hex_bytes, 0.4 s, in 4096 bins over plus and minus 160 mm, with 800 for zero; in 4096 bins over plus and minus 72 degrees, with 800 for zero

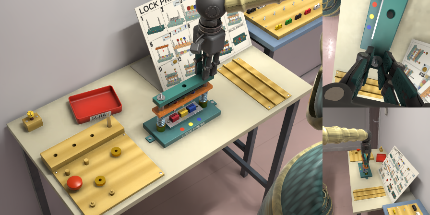R 135 947 1098, 0 100 0, -61 0 79, 19. Base. Camera 1117, 0 71 70, 100 0 0

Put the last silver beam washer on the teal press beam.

7FB804803800800800B6D800800800
